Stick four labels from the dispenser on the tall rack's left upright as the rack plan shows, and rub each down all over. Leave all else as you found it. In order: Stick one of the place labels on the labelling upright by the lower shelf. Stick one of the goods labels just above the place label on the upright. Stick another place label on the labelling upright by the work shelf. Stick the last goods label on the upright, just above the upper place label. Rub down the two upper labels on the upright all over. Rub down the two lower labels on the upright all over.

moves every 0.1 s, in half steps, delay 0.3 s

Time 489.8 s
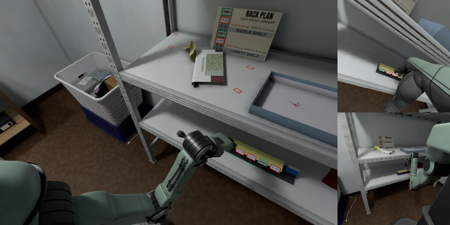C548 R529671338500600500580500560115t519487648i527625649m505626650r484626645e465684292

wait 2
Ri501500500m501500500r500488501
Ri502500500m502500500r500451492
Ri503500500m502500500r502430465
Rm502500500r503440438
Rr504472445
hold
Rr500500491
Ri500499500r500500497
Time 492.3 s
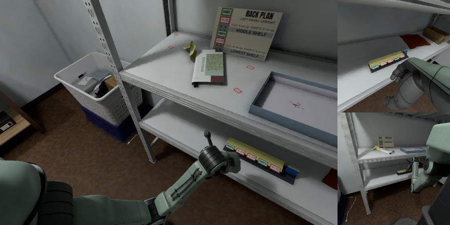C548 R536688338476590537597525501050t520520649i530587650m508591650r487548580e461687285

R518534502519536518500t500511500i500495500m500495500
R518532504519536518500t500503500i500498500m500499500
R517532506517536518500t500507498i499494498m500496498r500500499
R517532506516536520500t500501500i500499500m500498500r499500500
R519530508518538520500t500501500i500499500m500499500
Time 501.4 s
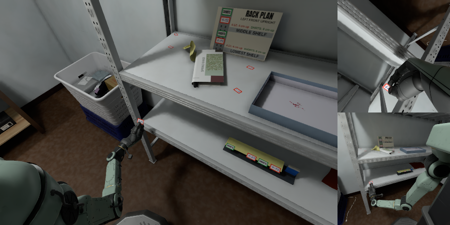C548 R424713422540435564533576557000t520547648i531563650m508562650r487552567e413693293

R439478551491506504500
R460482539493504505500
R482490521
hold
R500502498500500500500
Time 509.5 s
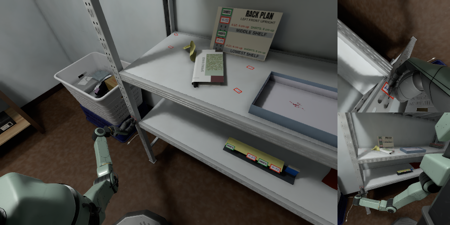C548 R405733446557491582511599503003t520545648i531567650m508568649r487548579e398707322

Rm500499500
Rt499500501
Rt499499501i500499500m500498500
hold
R502502502498500502500t499496500i500502499m500501499
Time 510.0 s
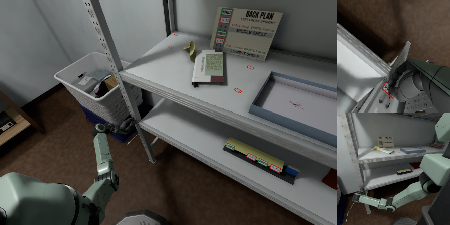C548 R405732446557502582504600495004t520545648i531568650m508569650r487548579e399705324

R498504498t499493500i500504500m500504499
R494506489498500502500t499492500
R485508474496500501500t499496500i500503500
R479508471t500499500
R487504483t500502500
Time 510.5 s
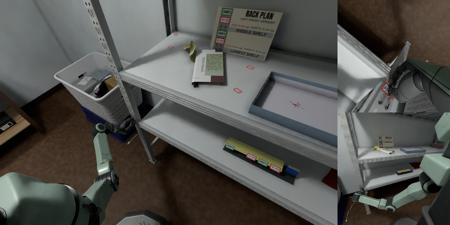C548 R405733445557503582503600494010t519541649i531570650m508571650r487548579e399705324

hold
hold
hold
R500496500
R500484500e500484502
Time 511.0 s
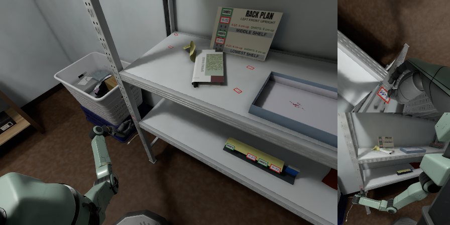C548 R402734441557505582503600492013t519540649i531572650m508572650r487548579e398707320

R500470500e500468500
R500462500e500458500
R500466498e500464500
R500478500e500478500
R500494500
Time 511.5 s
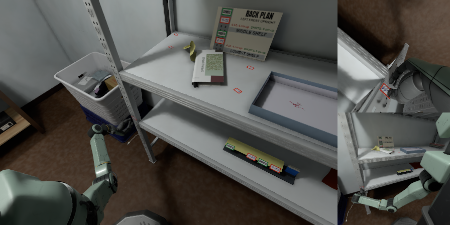C548 R402730441557505582503600492013t519540649i531572650m508572650r487548579e398704321

hold
hold
hold
R516502483507502497500
R533506466514502493500
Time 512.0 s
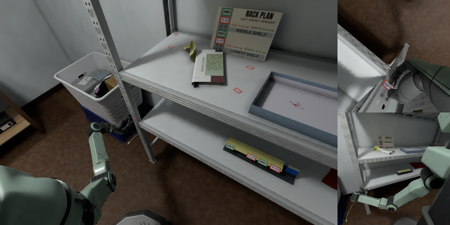C548 R402726441557505582503600492013t519540649i531572650m508572650r487548579e398699321

R553508447521500488500
R568506436528502483500
R577508432532502484500
R580504435531500486500
R584502435529496486500
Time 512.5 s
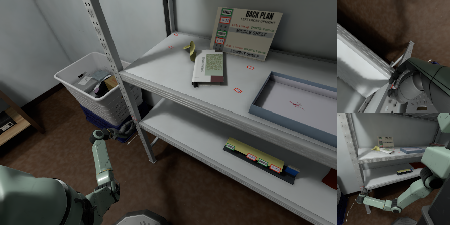C548 R411727432558492581509600504013t519540649i531572650m508572650r487548579e403705311

R586500440529494487500
R589500442527494489500
R591498445525492489500
R592498447520490490500
R593498451514488491500
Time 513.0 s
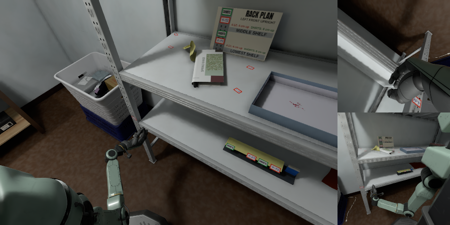C548 R433726415553463576520593531013t519540649i531572650m508572650r487548579e416715285

R593498453510490492500
R591498455507490493500
R588496458505490495500
R584494460505492495500
R577494462503496496500
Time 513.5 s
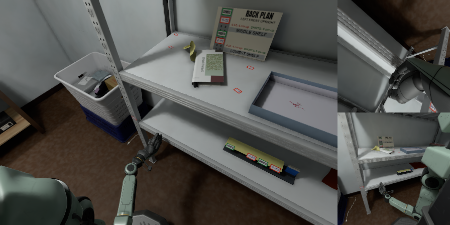C548 R458724401542448575524585546013t519540649i531572650m508572650r487548579e421717263

R568496465501496496500
R553494472
R537494479502498498500
R530494484
R527496485500500500500
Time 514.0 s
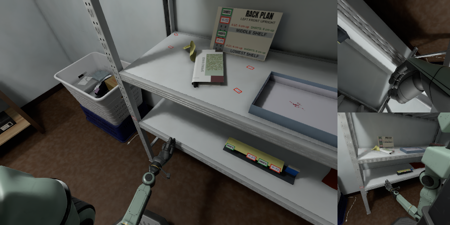C548 R479723391534444576524583550013t519540649i531572650m508572650r487548579e417716256

R537494479498498500500
R560490467
R578488457498498500500
R585486454498496500500
R585486452496498501500
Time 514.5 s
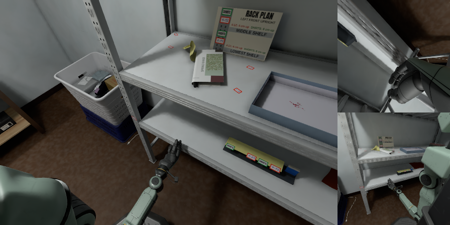C548 R488721385532444576524583551013t519540649i531572650m508572650r487548579e414716256

R589486453493500503500
R591488455491502504500
R593490455489502506500
R592492457486504507500
R594494458484506509500
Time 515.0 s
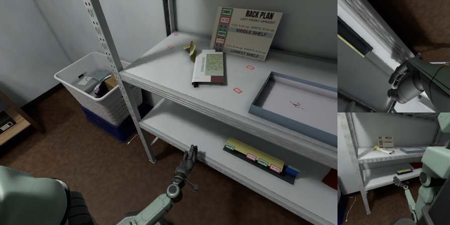C548 R512718372531448579521585548013t519540649i531572650m508572650r487548579e414716262

R594496460482506511500
R594496460479506512500
R593496462477508514500
R593498464474508515500
R593500464472508517500
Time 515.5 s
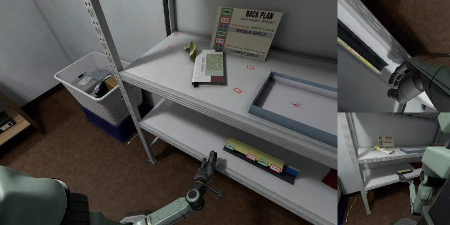C548 R538717361537463585515593534013t519540649i531572650m508572650r487548579e427717270

R593500466470510516500
R592502468468512516500
R590504469468514516500
R590508469470514516500
R591514471470514516500
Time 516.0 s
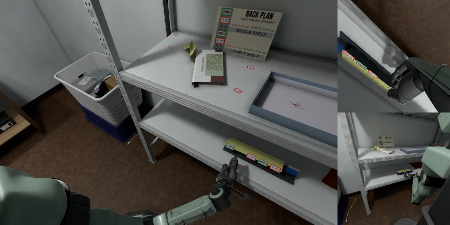C548 R564719350547491588503600509013t519540649i531572650m508572650r487548579e449712276

R584518476472512517500
R566518485479510512500
R543514490486506507500
R517508495
hold
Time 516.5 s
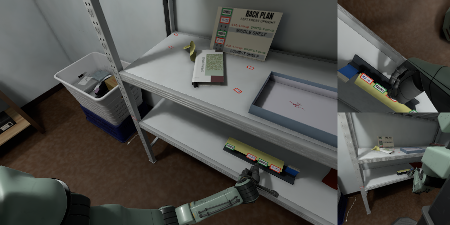C548 R589724342555521580487598483013t519540649i531572650m508572650r487548579e474701282

R498500502500502500500
hold
hold
R508500512
R514500521
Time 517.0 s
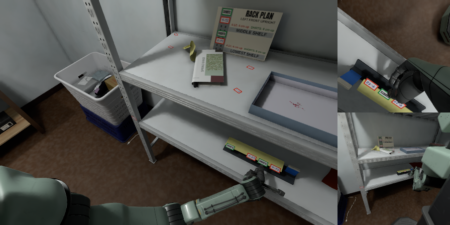C548 R592725341557526578484597479013t519540649i531572650m508572650r487548579e480697283

R516500524
R512500521
R509500514
R506500509
hold
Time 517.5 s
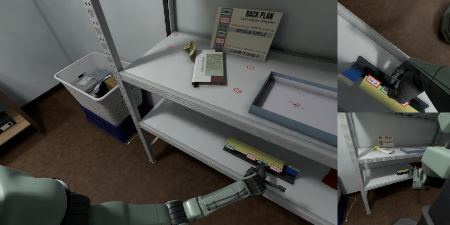C548 R595726345557526578484597479013t519540649i531572650m508572650r487548579e482694285

hold
Rt501503500i500499500m500498500
Rt501506500i500496500m500495500
hold
Rt500505500i500495500m500495500
Rt500505500i500495500m500495500
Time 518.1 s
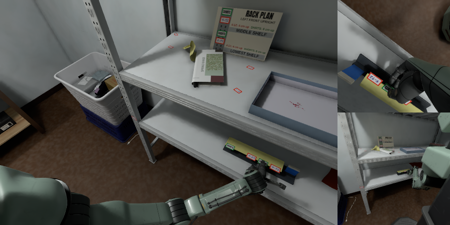C548 R596726347557526578484597479012t519541649i531572650m508572650r487548579e484693287

Rt500501500i500495500m500495500
Ri500495500m500496500
Rt500505498i500499499m500499499
Rt500510497i499499499m499499498r500500497
R500496500m499499498r500500496
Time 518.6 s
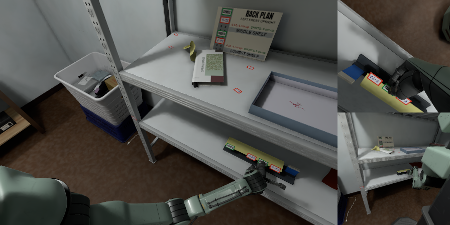C548 R596725347557526578485597479000t520547649i531565650m508565650r487548579e484693287

R498494498i499498499m500497498
R497492495t501507498i499497499r500500497
R495492493r500500497
R490490488r500500497
R485488481r500501497
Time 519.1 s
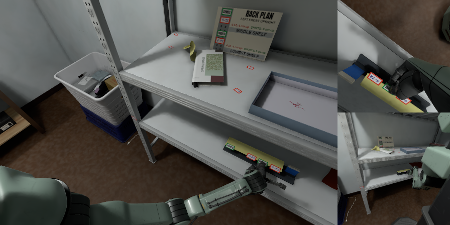C548 R596725347557526578485597479000t519549648i530565650m508565649r487548576e484693287

R483488474r500501497
R481490472
R487494481r500501497
hold
R500500502
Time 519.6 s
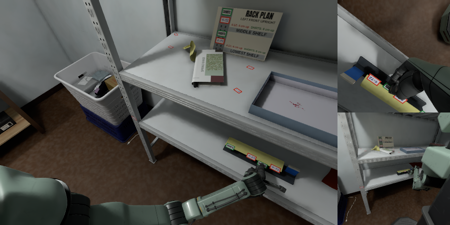C548 R593722342557526578484597479000t520549649i530565650m509565649r487549571e481696284

Rr500502499
R496500501
R478498508505498497500
R456498516512498492500
R428502524519496487500
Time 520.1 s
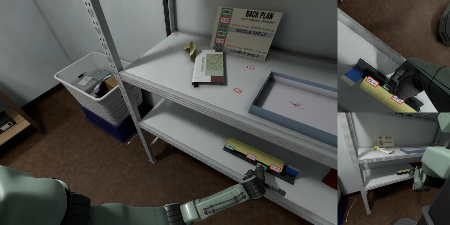C548 R591721340557526578484597479000t520549649i530565650m509565649r487551568e479697283

R408502531524492484500
R399500535526490483500
R399500537527490485500
R398502539527490485500
R400502539526492485500
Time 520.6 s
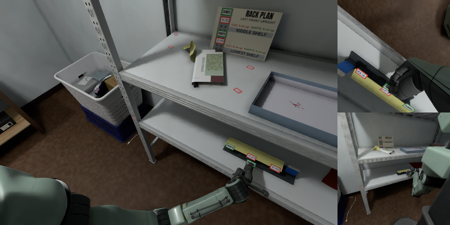C548 R577721345556512582493599491000t520549649i530565650m509565649r487552568e464706280

R402502542526492485500
R402502543526492485500
R403502546523494486500
R403502548523494488500
R402504550520494490500
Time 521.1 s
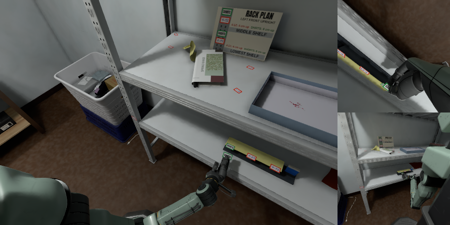C548 R549720356549484586507599514000t520549649i530565650m509565649r487552568e437715274

R404504550518496489500
R405506548516496489500
R403508548516496491500
R405508548514496493500
R407510549514496493500
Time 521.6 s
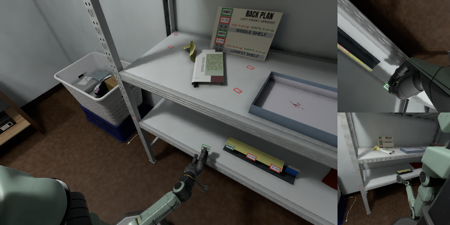C548 R522719370543462582516593534000t520549649i530565650m509565649r487552568e418717265

R413510546511496494500
R423508540509496496500
R427508536509496496500
R429506537509498496500
R431504539509498496500
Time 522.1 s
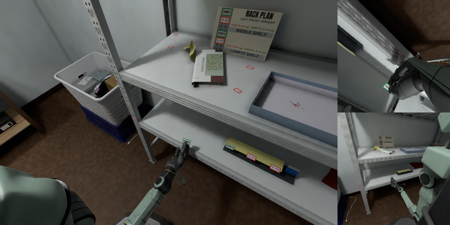C548 R496721382538449577522586546000t520549649i530565650m509565649r487552568e414716257

R429504539509498498500
R423504540509498498500
R416504544509498496500
R409504547509498496500
R405504548509500496500
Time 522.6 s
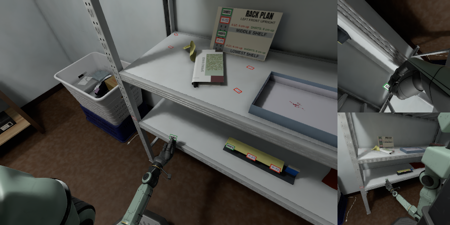C548 R477723392535441573524581554000t520549649i530565650m509565649r487552568e417716257

R404504550509502498500
R404502552507502497500
R404500552505504497500
R404498552502506498500
R405498554500508500500
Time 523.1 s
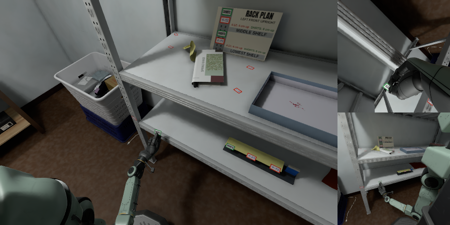C548 R452724405534434567527575561000t520549649i530565650m509565649r487552568e421717267

R407498557498508502500
R411496560494510501500
R412496562491510502500
R416494565489508504500
R422492566489508506500
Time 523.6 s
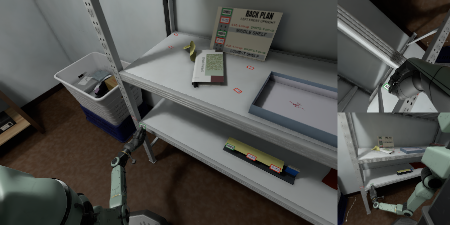C548 R426724419537432563532573560000t520549649i530565650m509565649r487552568e414714289

R438490557489506506500
R454492544491504506500
R477496524
hold
hold
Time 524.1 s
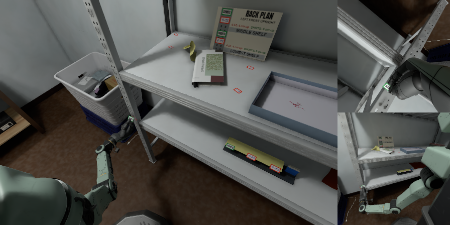C548 R404722436545439565535579550000t520549649i530565650m509565649r487552568e398703314

hold
hold
R506498511
R513498519
R513498519498500502500
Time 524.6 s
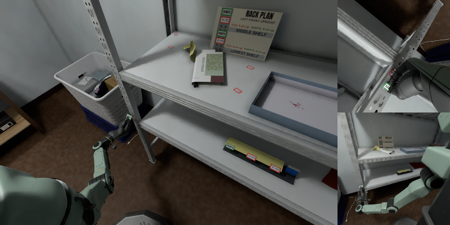C548 R401722439546441566534581548000t520549649i530565650m509565649r487552568e396700318

R511500516496500501500
R508496512495500503500
R505496507493500507500
R504496503486500509500
R504494503479500514500
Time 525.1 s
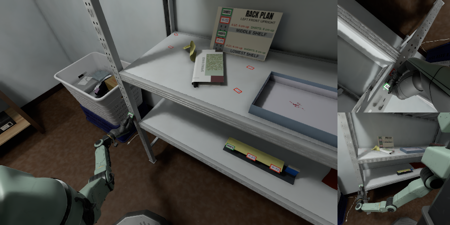C548 R404722444547442567533582547000t520549649i530565650m509565649r487552568e396698321

R502492500476500518500
R500492500476500516500
R500494502486500509500
hold
hold
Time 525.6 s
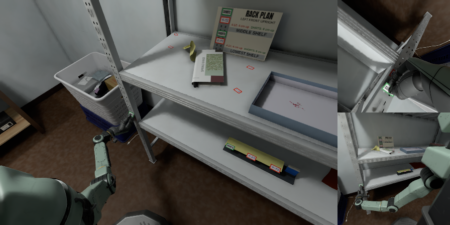C548 R405721445552458574524591534000t519549649i530565650m509565649r487552568e398700318

Rt500506498m499495498
R502500502498500502500
R504498503491500506500
R504498503484500511500t500505499i500497499m499496499
R504498503484502511500t500502500i500499500m500499500
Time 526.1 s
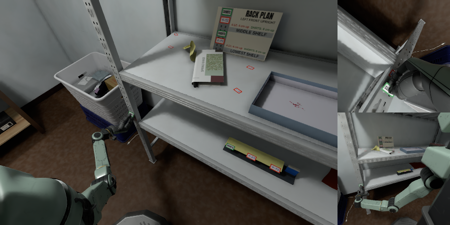C548 R404721445554465577520594528000t520549649i530566650m509566650r487552568e398701317

R504498503485502511500t501500500i499500500m500500499
R504500503486500509500t500500499i499500500m500500499
R503500505486500507500t500500499i500500499m500500499
R504502503484500499500t500497500i501501500m500502500r500498504
R502502502482500490500i501502500r500498505
